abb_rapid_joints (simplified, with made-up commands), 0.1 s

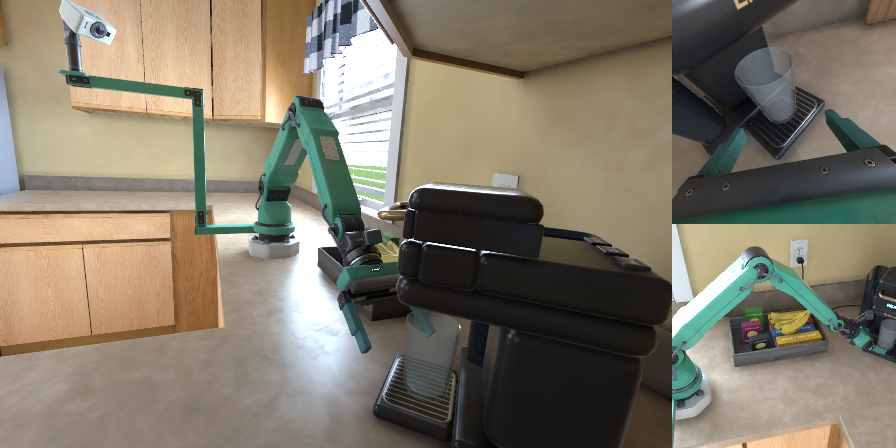R joints -5 46 93 -13 0, 687 57 67, 81 7 -58, 8 -100 0, 110. Camera 1066 -211 330, -91 37 -20, 37 93 6
MoveAbsJ [-4.7,46.4,92.6,-13.3,-0.1], v10, fine, tool0;
g_MoveTo 110.0;

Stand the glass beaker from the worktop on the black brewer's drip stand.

MoveAbsJ [-3.8,36.1,101.4,-5.1,-0.1], v500, fine, tool0;
